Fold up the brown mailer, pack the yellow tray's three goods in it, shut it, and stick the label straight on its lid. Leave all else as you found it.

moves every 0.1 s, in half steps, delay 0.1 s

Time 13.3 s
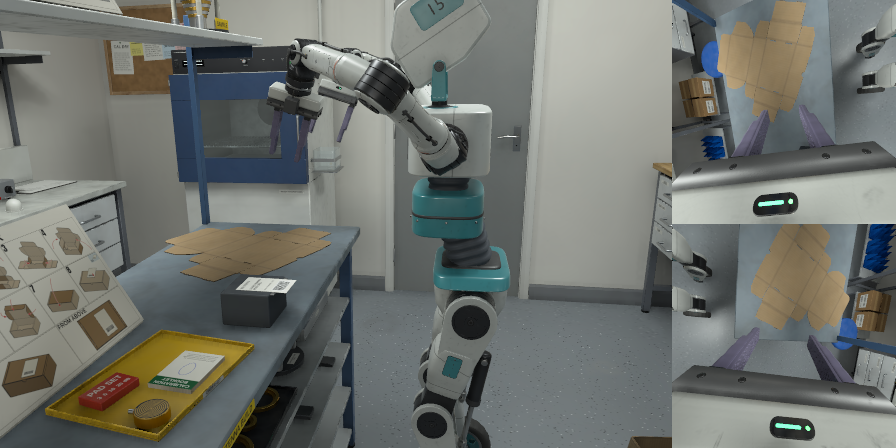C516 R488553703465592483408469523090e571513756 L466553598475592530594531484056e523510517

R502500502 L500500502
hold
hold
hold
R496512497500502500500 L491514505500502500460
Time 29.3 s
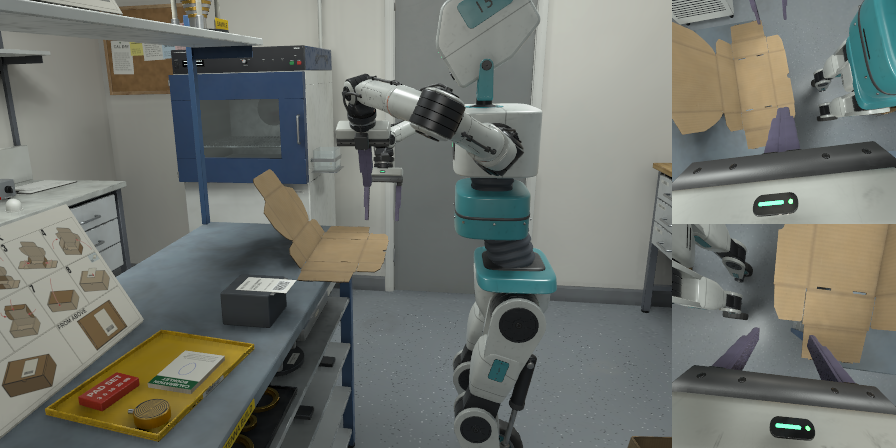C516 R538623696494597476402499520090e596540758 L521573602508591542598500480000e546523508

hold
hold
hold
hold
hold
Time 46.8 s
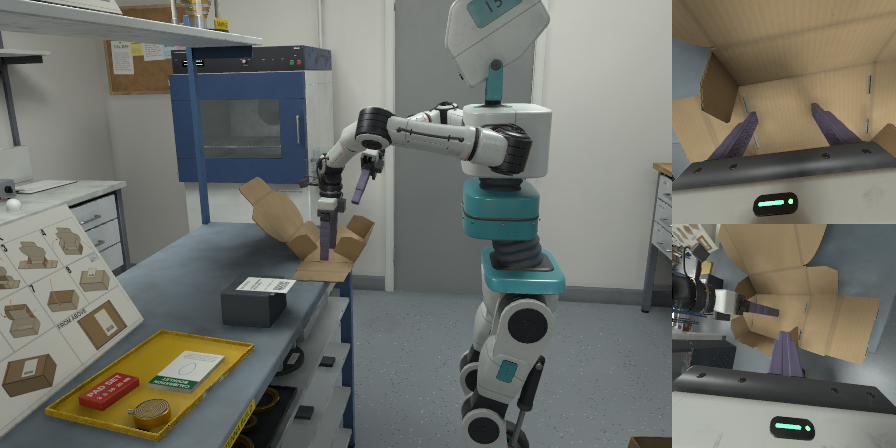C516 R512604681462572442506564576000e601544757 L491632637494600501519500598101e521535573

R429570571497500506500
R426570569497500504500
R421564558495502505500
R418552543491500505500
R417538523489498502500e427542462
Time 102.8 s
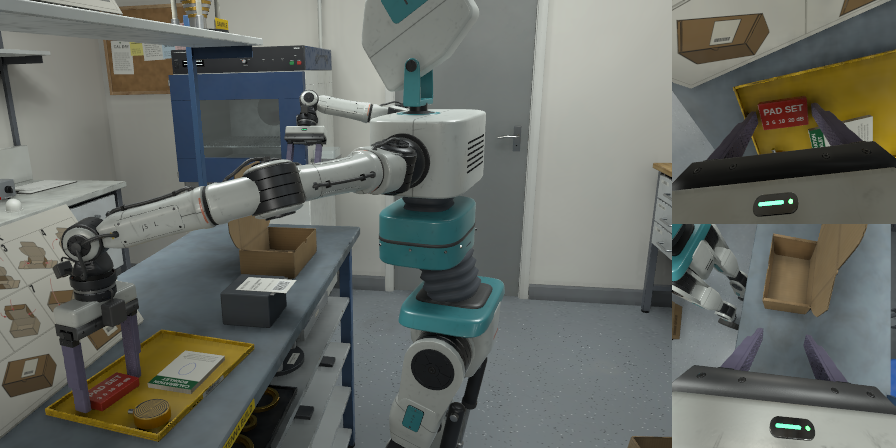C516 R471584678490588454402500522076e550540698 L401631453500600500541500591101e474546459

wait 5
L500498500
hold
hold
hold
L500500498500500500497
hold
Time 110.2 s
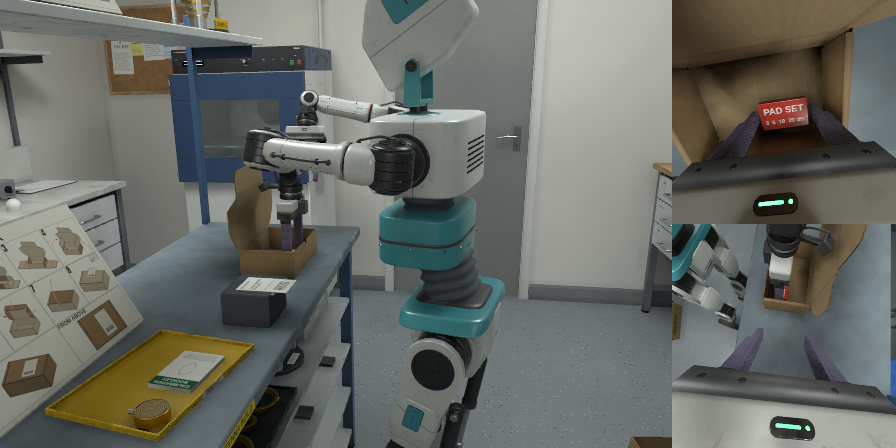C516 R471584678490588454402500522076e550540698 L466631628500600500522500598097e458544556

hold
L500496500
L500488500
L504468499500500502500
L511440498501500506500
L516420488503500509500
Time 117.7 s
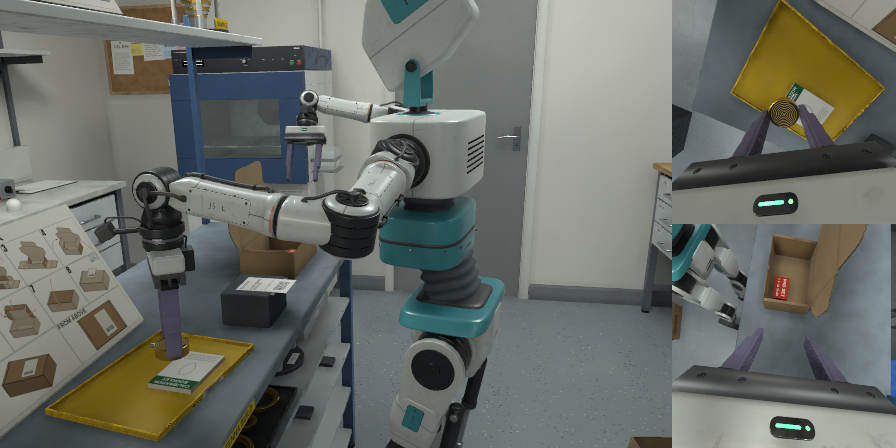C516 R471584678490588454402500522076e550540698 L430611459497600499463500593056e503557444

L527472644502520502500
L529472645502520502500
L526472646502520502500
L526474646502520502500
L528482647502520502500
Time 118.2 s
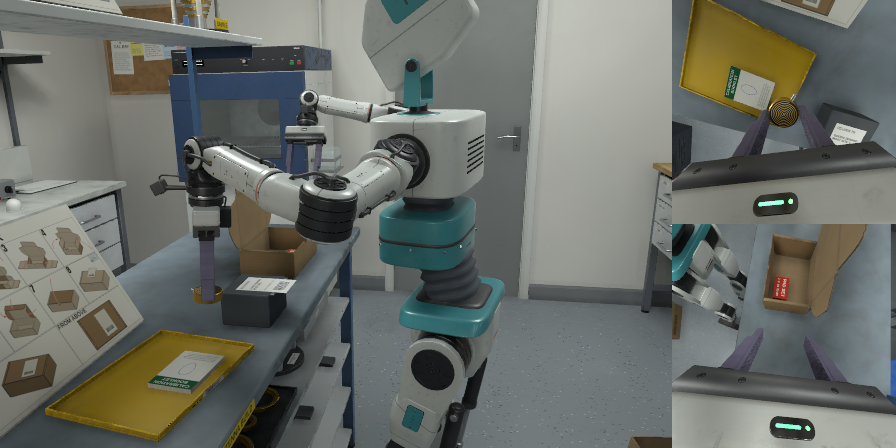C516 R471584678490588454402500522076e550540698 L437603498494600499480500598056e495552446

L528490647504522503500
L526500648504526503500e417440563
L526508648501528504500
L526512648501530504500
L528514649501528504500
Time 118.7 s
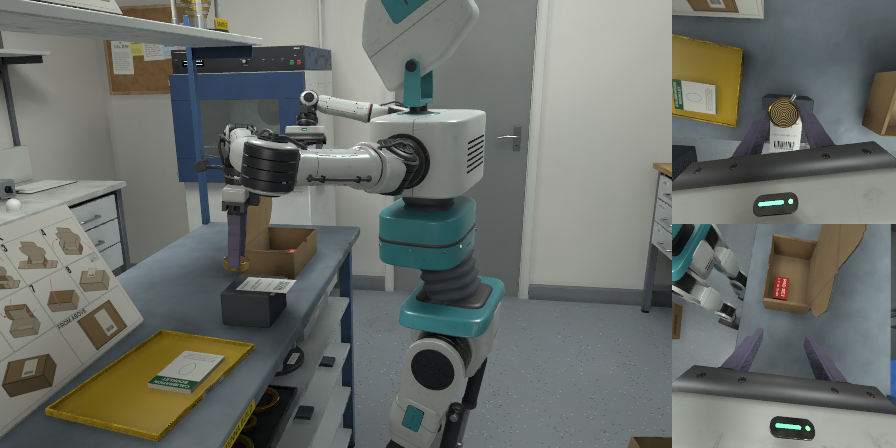C516 R471584678490588454402500522076e550540698 L444602537489599500503501600056e473537462

L526510648501524504500e426452626
L526508648504520503500e439460634
L529506645504514501500e454468640
L529504641502506500500
L527502640502502500500
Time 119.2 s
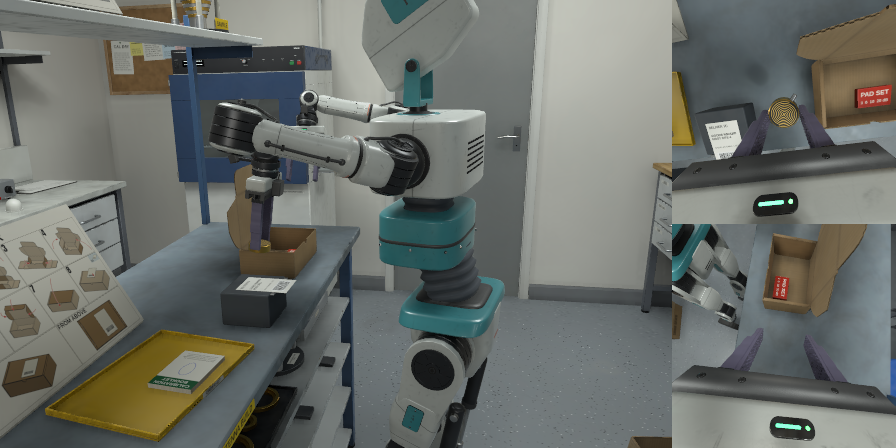C516 R471584678490588454402500522076e550540698 L451604575486599502521501598056e455526496

L526506636
L515518618503500496500
L500532595501500492500e503522594
L487552565500500490500e501532567
L479568541500500490500
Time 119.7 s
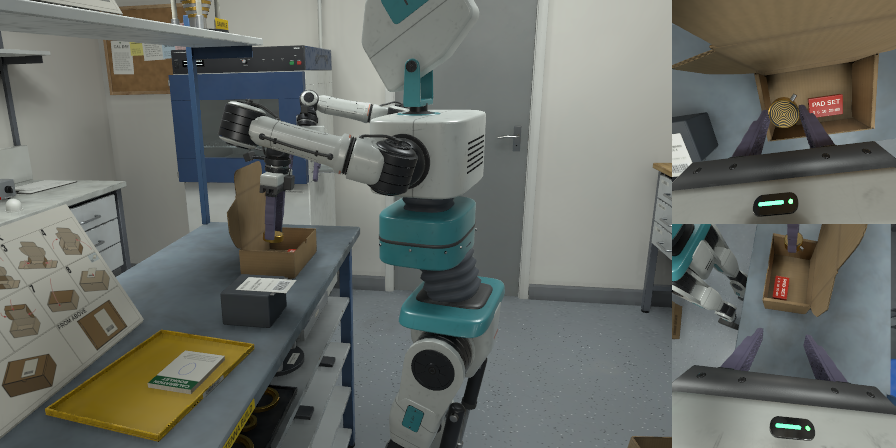C516 R471584678490588454402500522076e550540698 L455608604489599501522501598056e452527530

L480574521500500490500
L486572510500500490500
L493560503501500492500
L496546501501500496500
L498528502500500498500
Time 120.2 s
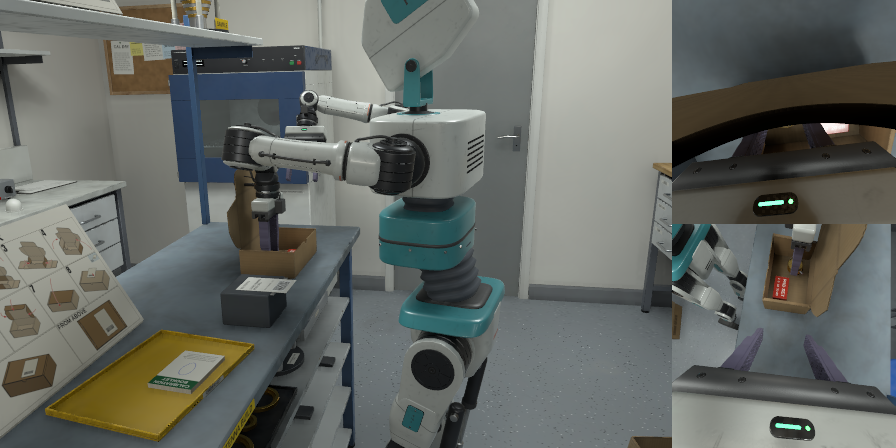C516 R471584678490588454402500522076e550540698 L451627610499600500522500598056e451540537

L500516500
hold
hold
L500502500500500500512
hold
hold
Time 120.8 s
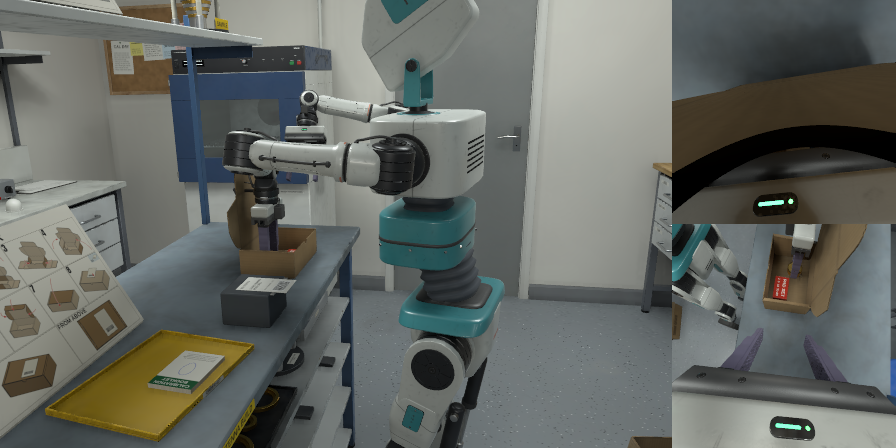C516 R471584678490588454402500522076e550540698 L451630610500600500522500598056e451542537

hold
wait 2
L500498500
L500492500
L502482500
L506458499500500502500e503468494
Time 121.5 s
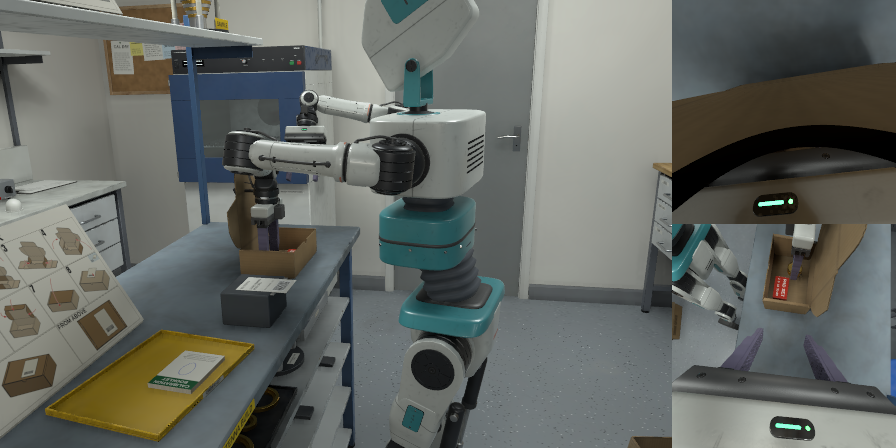C516 R471584678490588454402500522076e550540698 L451629610500600500522500598068e451542537

L513434494501500506500e504450488
L517420481502500512500
L517418460502500512500
L504434426503500509500
L489452395
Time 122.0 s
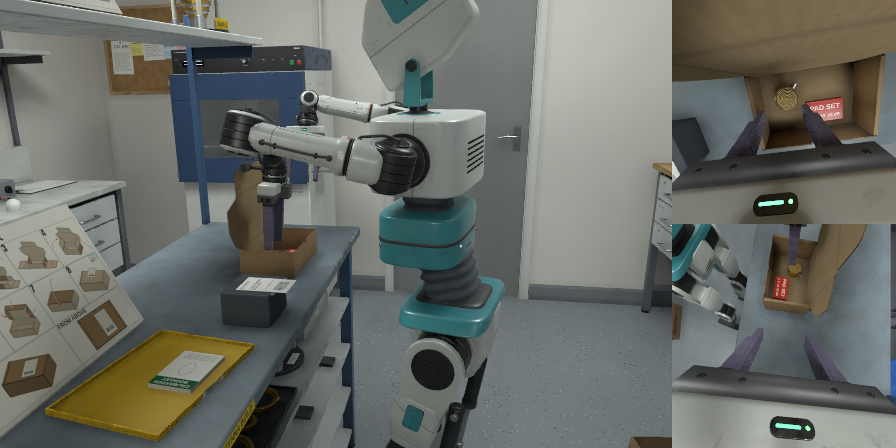C516 R471584678490588454402500522076e550540698 L455612605492600502522500598068e452530531

L479464373e506484369
L472472364498502498500e517492363
L472478362497502495500e527506361
L473486358497502495500e539518363
L471494357496502497500
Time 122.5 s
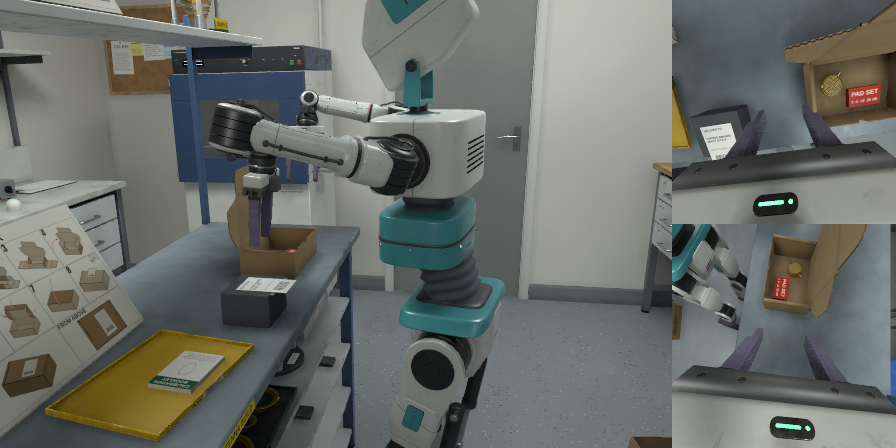C516 R471584678490588454402500522076e550540698 L449602572491600503523499597068e455527496

L471502355496502497500
L473508356497502495500
L471510355497502495500
L471508355497502495500
L471508355497502495500
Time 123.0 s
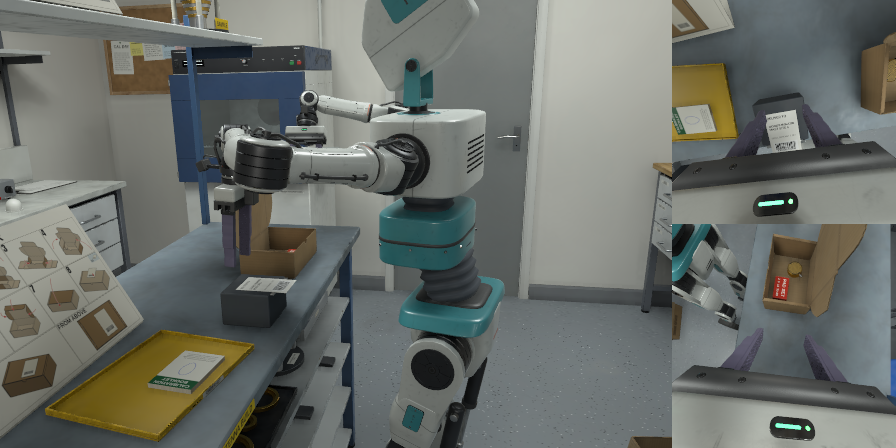C516 R471584678490588454402500522076e550540698 L443602538494600503525499597068e472538462

L471510355496502497500
L472510353496502497500
L473514356494502497500e564538468
L475522360495502495500e550538480
L477540370497504495500e539526484
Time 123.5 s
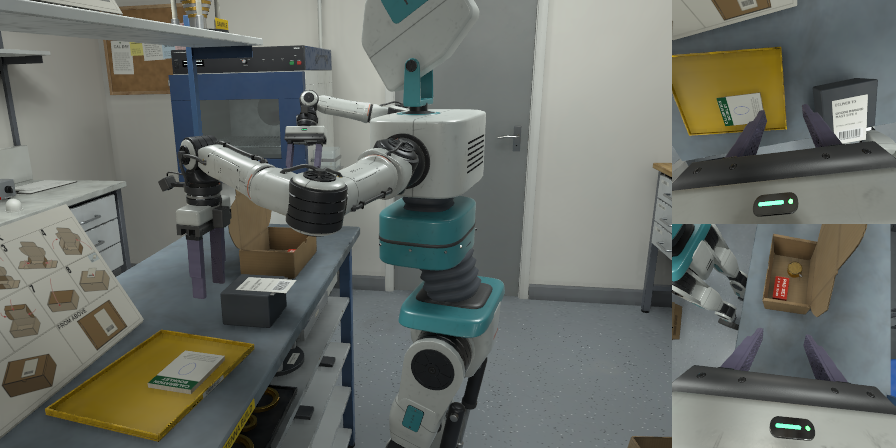C516 R471584678490588454402500522076e550540698 L435604496497600502527499596068e493551447

L480554387e532518489
L488552415496502497500
L491538446
L494520475
L499508492
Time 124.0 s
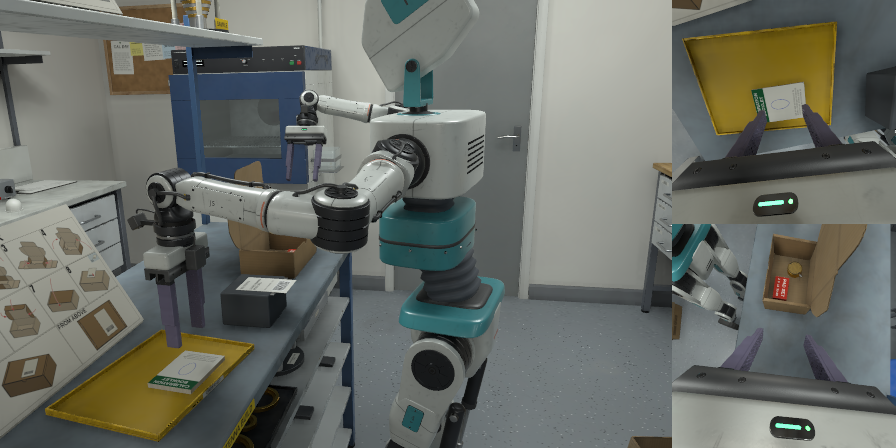C516 R471584678490588454402500522076e550540698 L431615472500600501529499596068e500555445

hold
L500500498
L500500498500500500540
L500504500500500500540
L500508500500500500540
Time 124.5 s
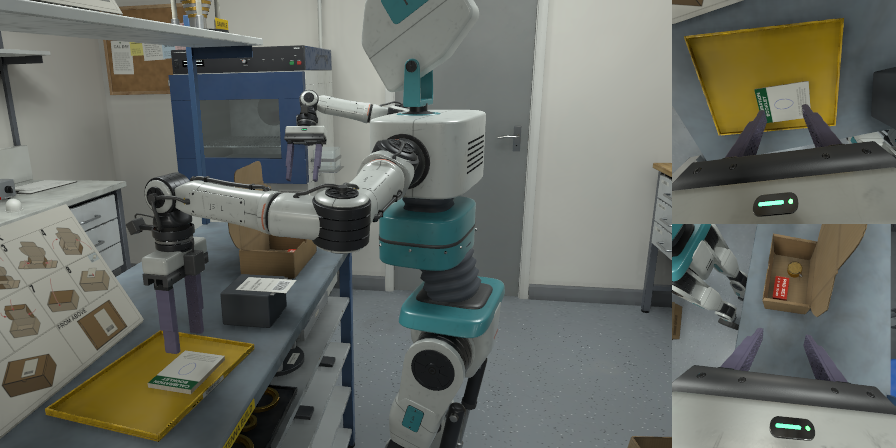C516 R471584678490588454402500522076e550540698 L430616470500600500529500596068e501555445

L500516500500500500540
L500522500500500500540
L500524500500500500522
L500526498
L500528500
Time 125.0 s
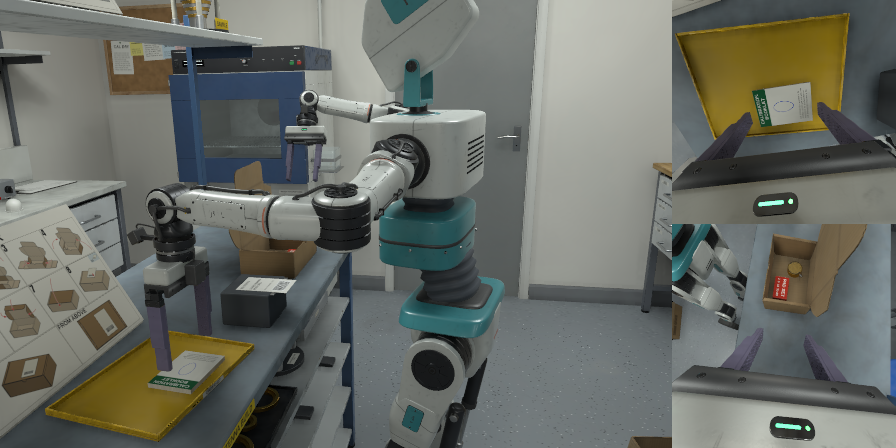C516 R471584678490588454402500522076e550540698 L430622470500600500529500596128e501555445

L500528500
L498530500
L500530500
L500524500
L500516500
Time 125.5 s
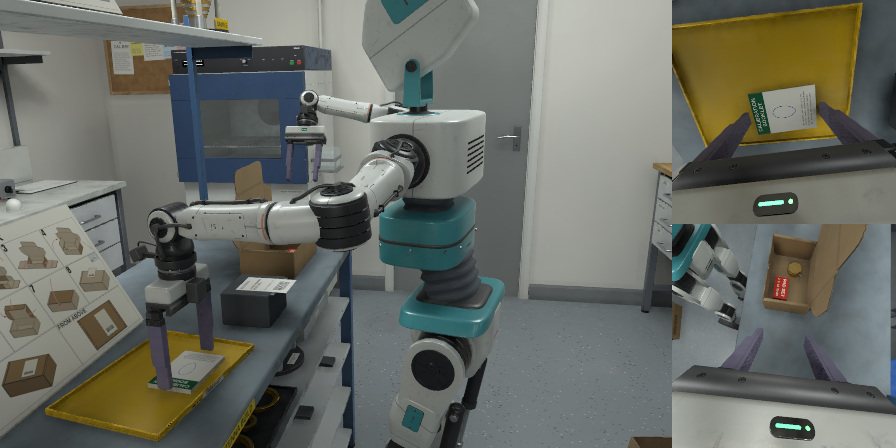C516 R471584678490588454402500522076e550540698 L430630470500600500529500596128e500555445

hold
hold
L500500500
hold
L500500500500500500497
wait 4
L500500500500500500497
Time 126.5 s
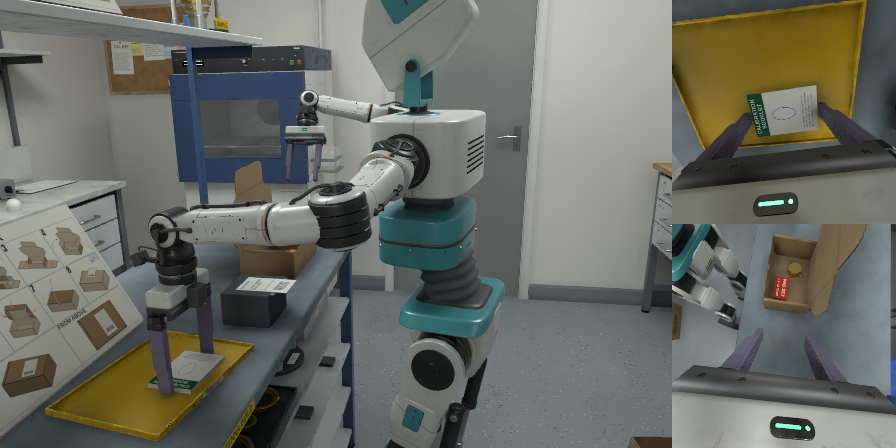C516 R471584678490588454402500522076e550540698 L430631470500600500529500596125e500555445

hold
L500500500500500500497
hold
L500500500500500500497
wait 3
L500496500
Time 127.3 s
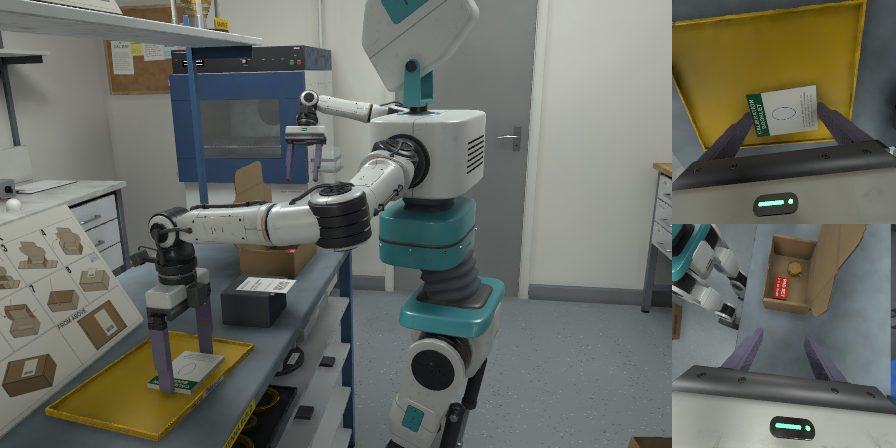C516 R471584678490588454402500522076e550540698 L430631470500600500529500596120e500555445

L500486500
L500466502
L501444506e502508500
L507422519
L512410538
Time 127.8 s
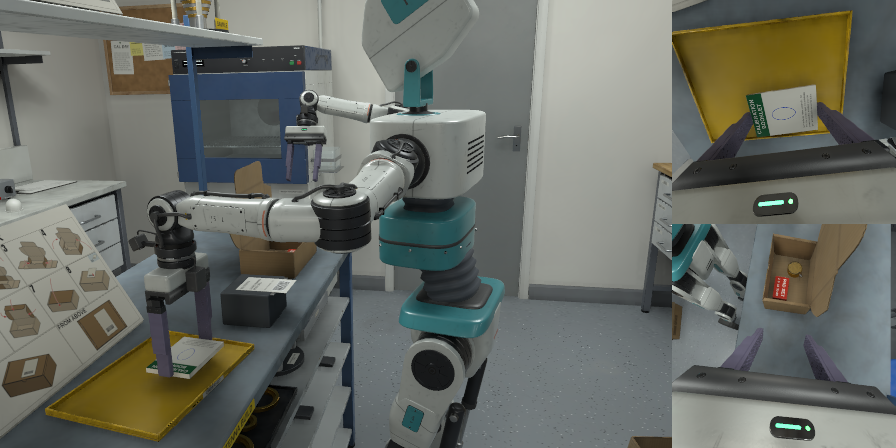C516 R471584678490588454402500522076e550540698 L430622471500600500529500596120e501555445

L519410566500498502500
L525420591
L528444612501498504500
L530472627501498504500
L532492637503496505500
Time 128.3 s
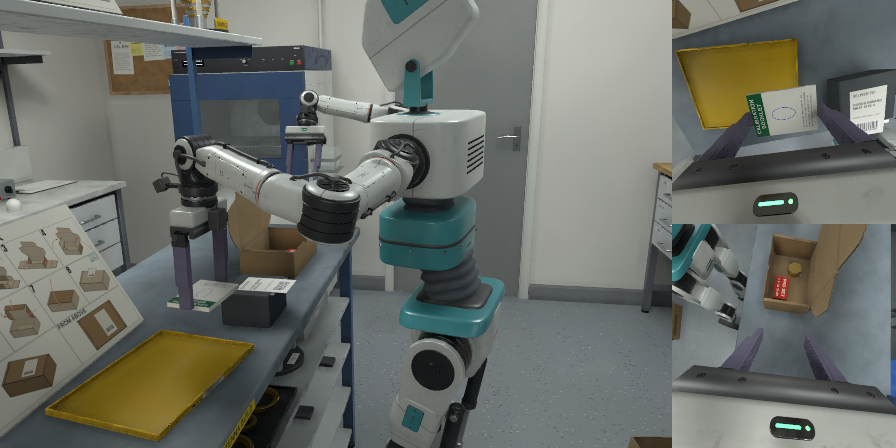C516 R471584678490588454402500522076e550540698 L436603490497600500528501596120e496552446

L531504643503496505500
L531508645503496505500e425456546
L533508645503498505500e417448561
L533506643505498505500e416442577
L533508643505496505500e415444597
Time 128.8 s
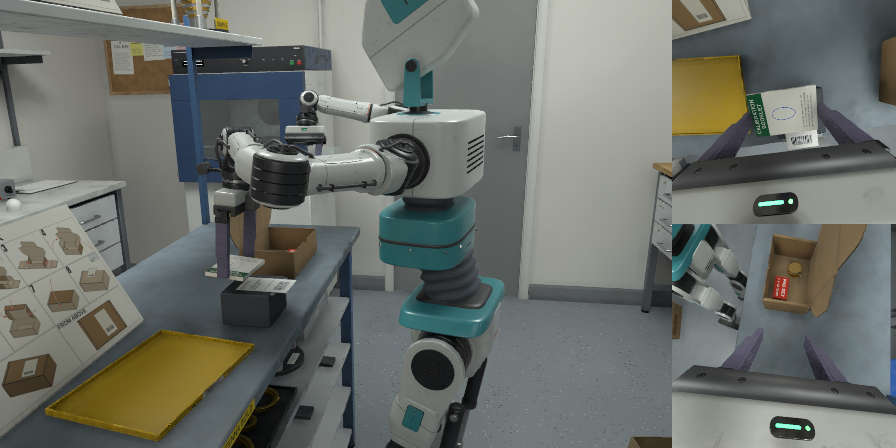C516 R471584678490588454402500522076e550540698 L444602527492600500525502597120e477541458

L531508645505496505500e418446614
L531508645503498505500e426452630
L531504641504498503500e439464636
L532504639e454472640
L530502639504500501500
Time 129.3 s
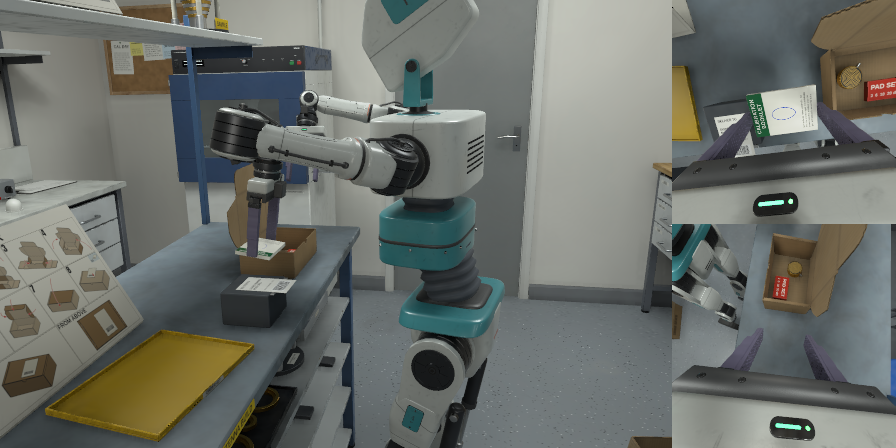C516 R471584678490588454402500522076e550540698 L453604569487599502522501598120e456528490

L528502638
L528502638
L528504636e508496635
L520512625502500498500
L509522607501500496500
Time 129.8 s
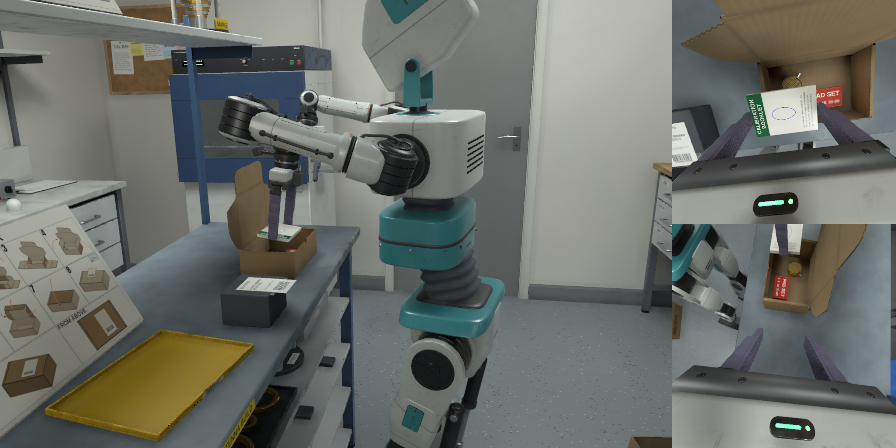C516 R471584678490588454402500522076e550540698 L461604605487599502522501598120e453524528

L495542580501500492500
L481558554500500488500
L477568529500500488500
L481570515500500490500
L488560508501500492500e498534510
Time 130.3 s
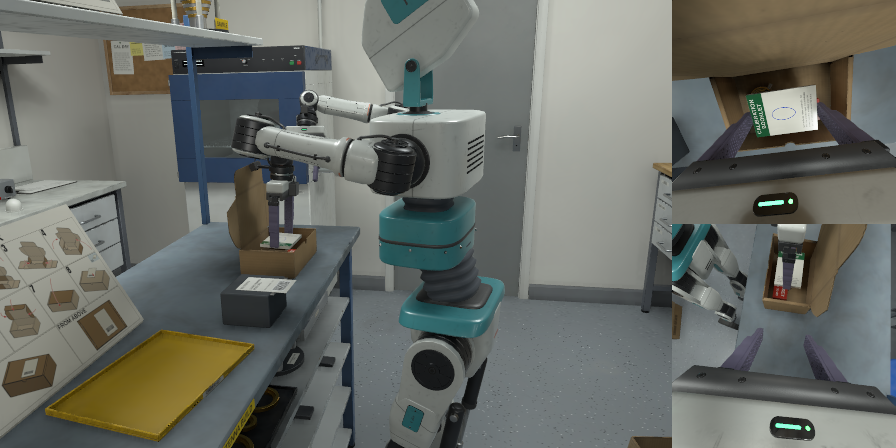C516 R471584678490588454402500522076e550540698 L458618620496600500521501598120e455535546

L495544503501500494500
L498526502
L498516500500500498500
L498506500
hold
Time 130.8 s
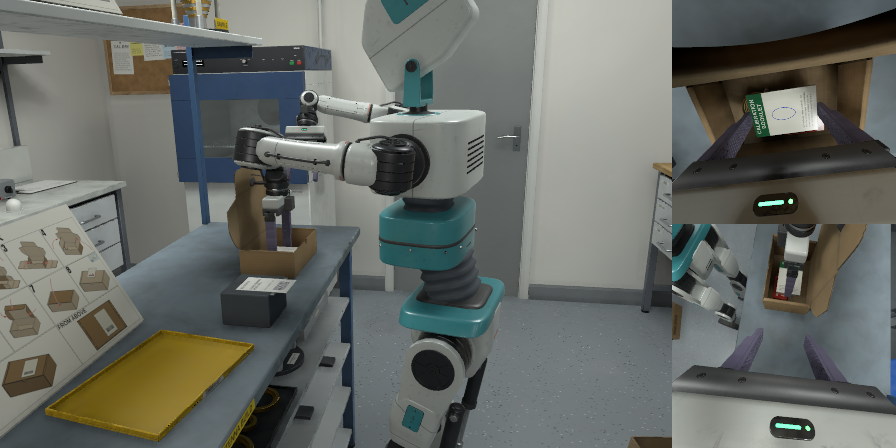C516 R471584678490588454402500522076e550540698 L457627621501600500521500598120e455541548

hold
L500502500500500500508
hold
hold
hold
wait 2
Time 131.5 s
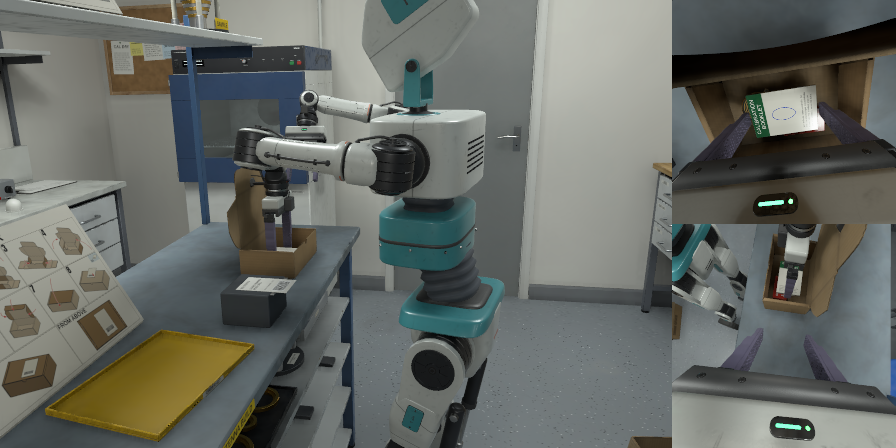C516 R471584678490588454402500522076e550540698 L457627621501600500521500598128e455542548

L500496500
L500490500
R495498495504500499500 L500478500500500502500
R484494485511500498500 L502464500
R469486468523500496500 L507456497501500504500
R451478451536500492500 L513458496501500506500
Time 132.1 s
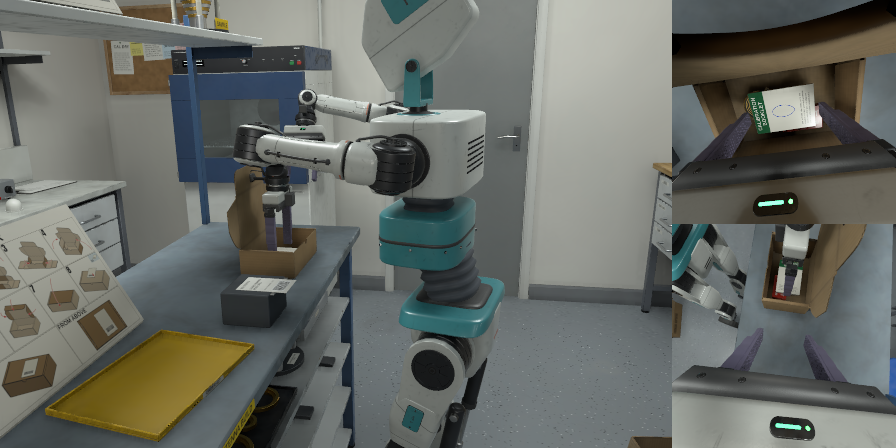C516 R469584677491590457402500522076e549539697 L458622621500600500521500598128e455539548

R439470441544500489500e415440437 L515460494501500508500
R434468436548500490500e403432415 L517464495503500509500
R439468441546500489500 L512460488501508506500
R449474451540500492500 L507450473499518504500
R465482466527500496500 L498436451498534502500e492462448
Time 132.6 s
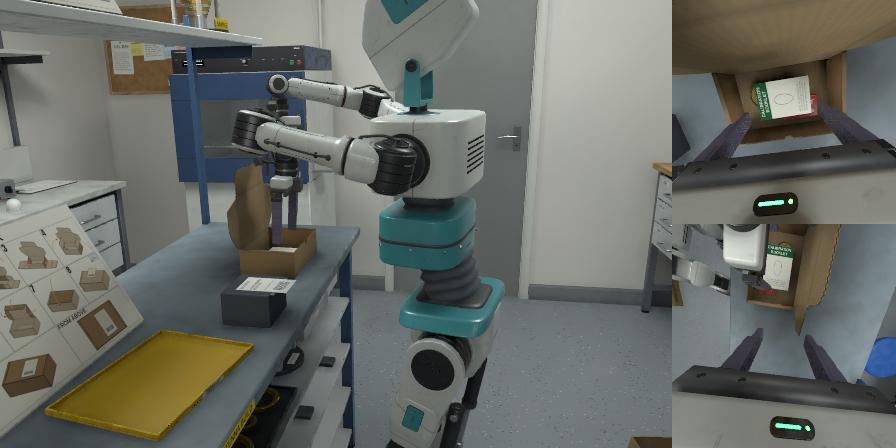C516 R454576662500600495402501522076e526525679 L461611619493600502524500597128e455531545

R483490483514500498500 L488424427494554499500e490460423
R493496495 L480414412492568497500e491468409
L475412405491572494500e493478408
L469418416489574492500e498484425
R500500500500500500500 L460432437489576494500e502488452
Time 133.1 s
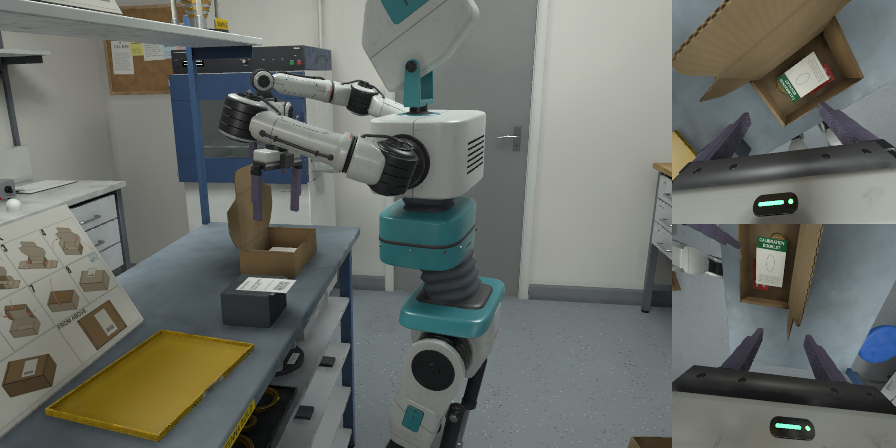C516 R449573657502600508402500522076e519522668 L458590600494600501568503573128e453523524

L449448463489576494500
L439462488489574494500
L435472503491572494500
L436476510491570494500
L446480507492558497500
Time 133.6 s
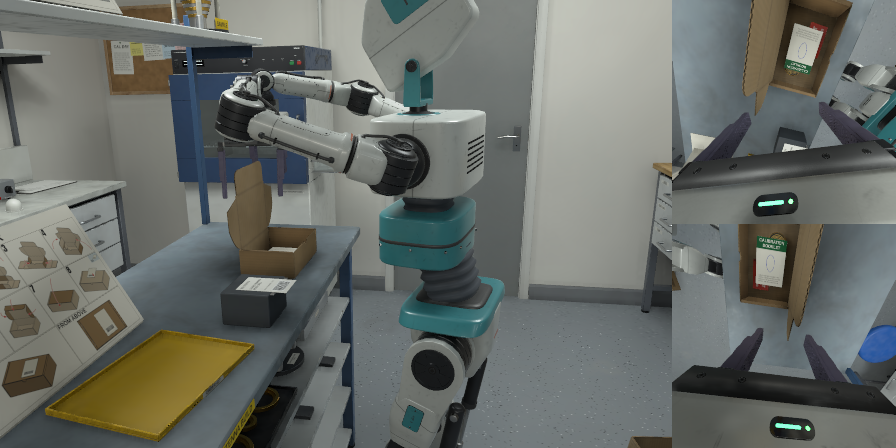C516 R449573657502600508402500522076e519522668 L443577591499600495599502512128e453522521

L461486506496542499500
L477492502498524502500
L491498503500510502500
L498500502e502492500
hold
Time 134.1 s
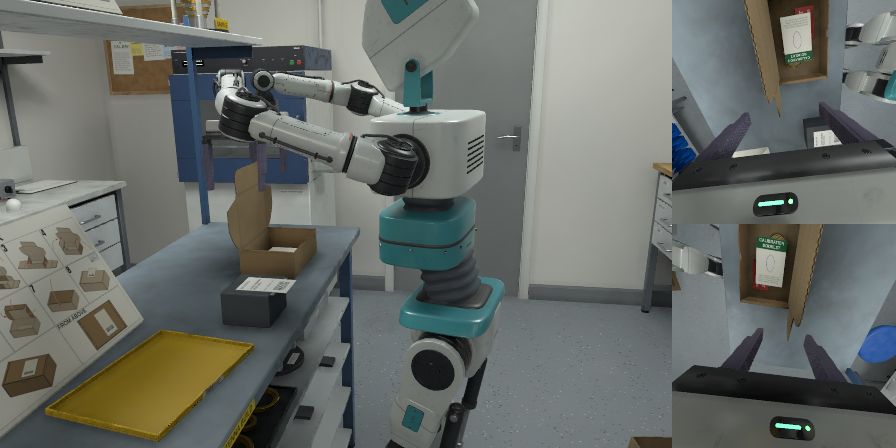C516 R449573657502600508402500522076e519522668 L434573592499600491598500478128e453523527

hold
hold
R498502500500500500460 L498502502500500500460
R494504499500500498500 L496504501498500498460
R488508498 L491508505499500496460
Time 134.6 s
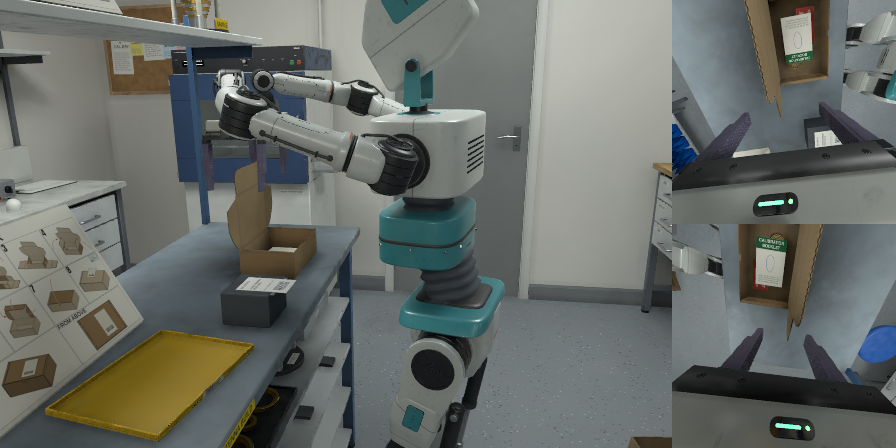C516 R449574657502600508402500522076e519522668 L434574592498600492598500478128e453522527

R486512500499500496500 L487512506
R486516500499500496500 L487516506498500498500
R488522498499500496500 L491522505498500498460
R494532499 L495534503500500498460
R498542500 L498542502500498498460
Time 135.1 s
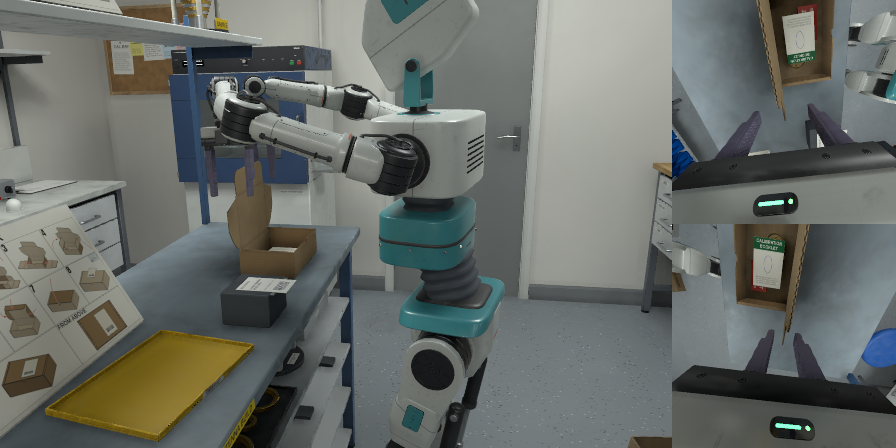C516 R445578657506600507403504522036e514524663 L431578594502600490597496478088e453524530

R500546500 L500546500500498500460
R500544500 L502544500500500500465
R502534500 L502534498
R500522498 L500522500
R500510500 L500510500
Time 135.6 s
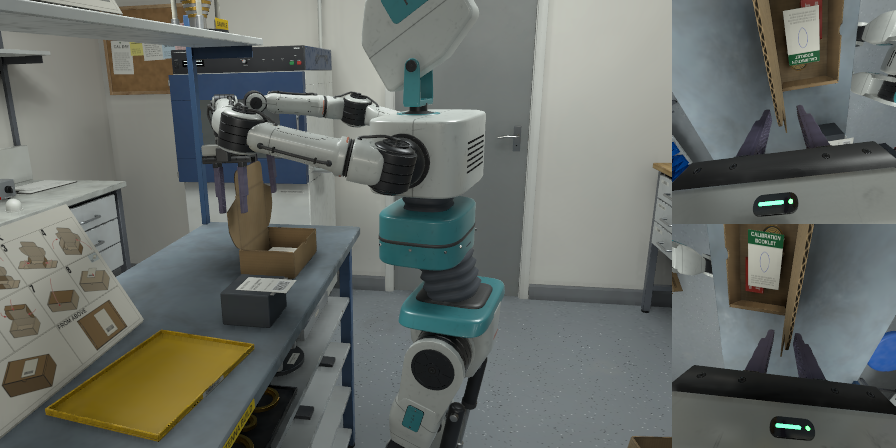C516 R445589657506600507403504522036e515530666 L432589594502599490598496479044e451530529

hold
R500500500
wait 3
R500500500500500500494 L500500500500500500494
hold
hold
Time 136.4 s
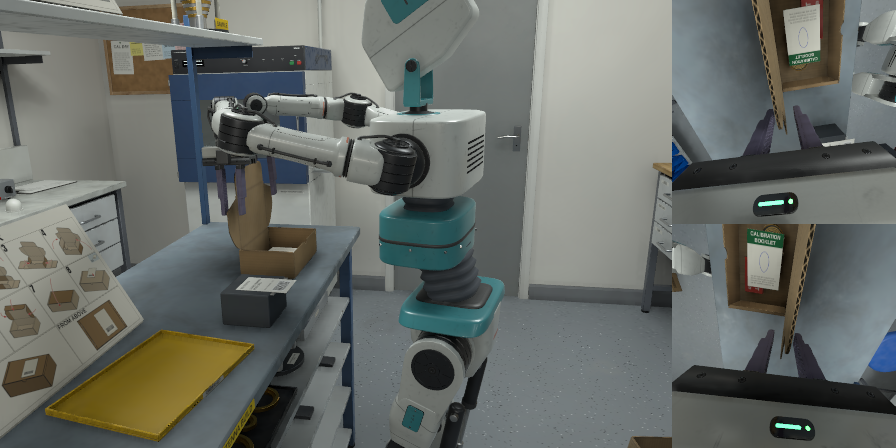C516 R445590657506600507402504522036e515531667 L432590594502599490598496479036e451531529

R500500500500500500494
L500500500500500500494
R500500500500500500494
L500500500500500500494
R500500500500500500494
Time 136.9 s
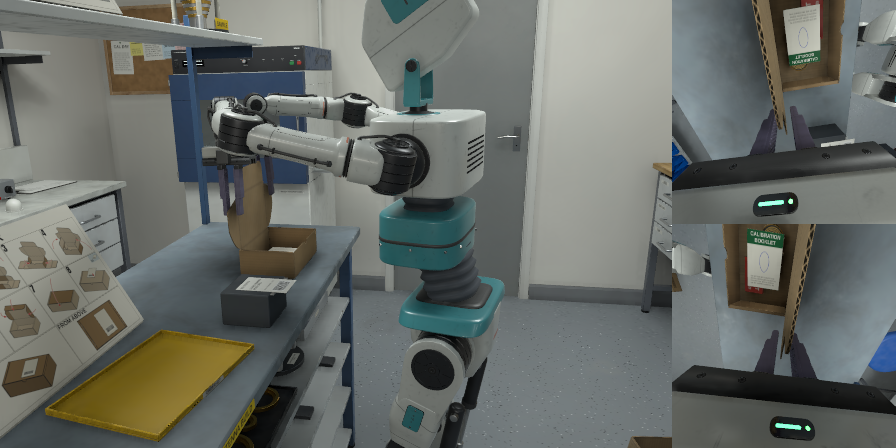C516 R445590657506600507402504522021e515531667 L432590594502599490598496479018e451531529

L500500500500500500494
R500500500500500500495
L500500500500500500496
R500500500500500500497
L500500500500500500497
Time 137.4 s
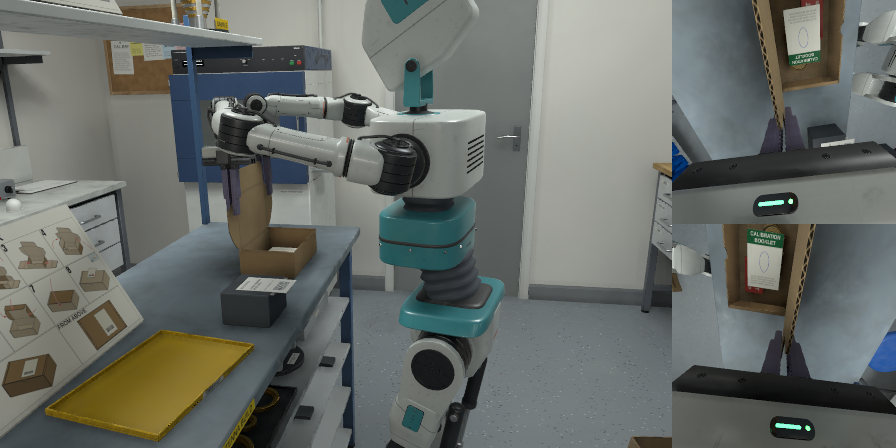C516 R445590657506600507402504522009e515531667 L432590594502599490598496479006e451531529

R500500500500500500497
hold
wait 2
R502500500500504500500 L500500500500496500504
R504500501500516500504 L504500501500484500500e502492498
R506500499502532500500e500492498 L506500499500468500500
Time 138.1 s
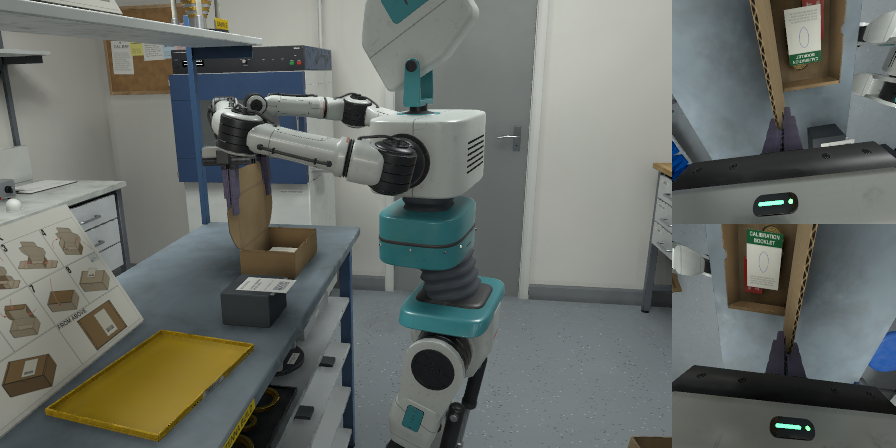C516 R445590657506600507403504523002e515531667 L432590594502600490598496480002e451531529

R509500495502548498500 L510500500498452500500
R511500494502560498500 L512502502498440500500
R512500492502566498500 L514502502498434500500
R512500490502570498500 L513502504498430502500
R510500489502570498500e500494498 L513502506498430502500e502492498
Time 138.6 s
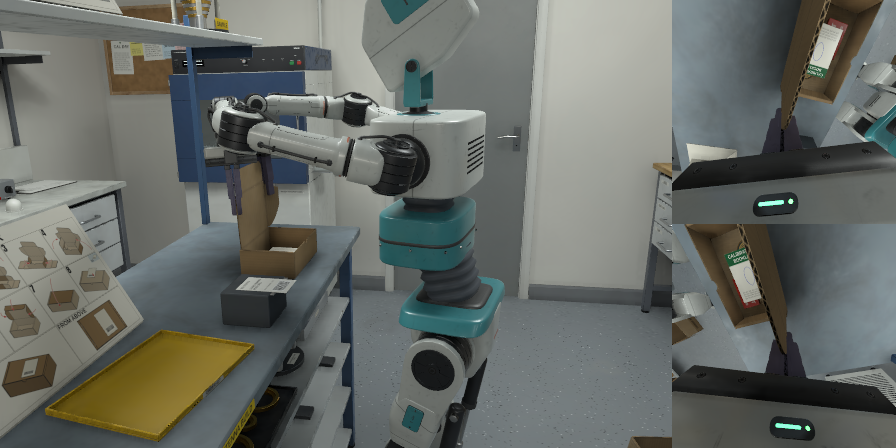C516 R448590655509599506423503563002e515530667 L434590594506599490597496525002e451530529

R508500489502570498500 L511502508498430500500e502490500
R506500487502570498500 L511502510498430500500
R504500487502570498500 L508502512498430500500
R502500486502570498500 L508502512498430502500
R500500486502570498500 L506502513498430502500
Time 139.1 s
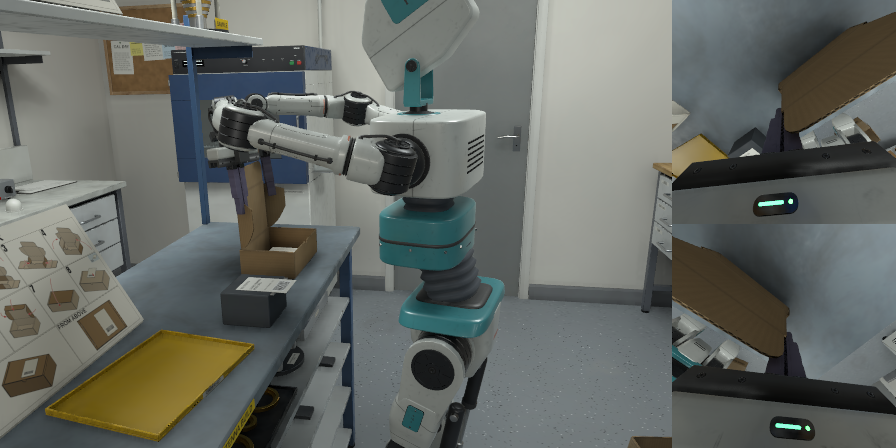C516 R450590653512599502471502596002e515529666 L437590596511599493567498575002e452528529

R502502486502566502500e510492512 L508504512499434504500e504488490
R509504485502556511500 L511506508502444511500
R516510488505540521500 L518510503505460521500
R524514492505522529500 L525514498507478530500
R530518493506510536500 L529518495508490536500
